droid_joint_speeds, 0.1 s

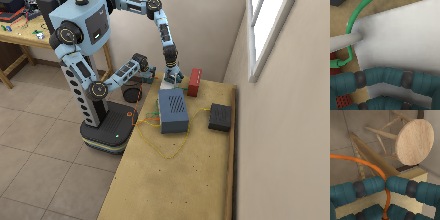R joints 41 24 -71 106 -133 71 164, 392 49 16, 13 41 -90, 1 91 42, 0, tips 19 -7 109, 19 9 110, -19 9 110, -19 -10 110. L joints 86 11 -110 70 83 -62 57, 557 25 40, 20 -4 -98, -97 11 -20, 0, tips 19 3 107, 19 -6 108, -19 -5 107, -19 4 107. Torso joints 704. Base. Camera 777 -933 946, -18 62 -77, 95 30 2

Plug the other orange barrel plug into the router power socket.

[-0.03, 0.01, 0.03, -0.04, 0.03, -0.08, -0.02, 1.00, 0.000, 0.000, 0.000, 0.000, 0.000, 0.000, 0.000, 0.000, 0.000, 0.000, 0.000, 0.000, 0.00, 0.00, 0.00, 0.00, 0.00, 0.00, 0.00, 1.00, 0.000, 0.000, 0.000, 0.000, 0.000, 0.000, 0.000, 0.000, 0.000, 0.000, 0.000, 0.000, -0.001, 0.000, 0.000, 0.00]
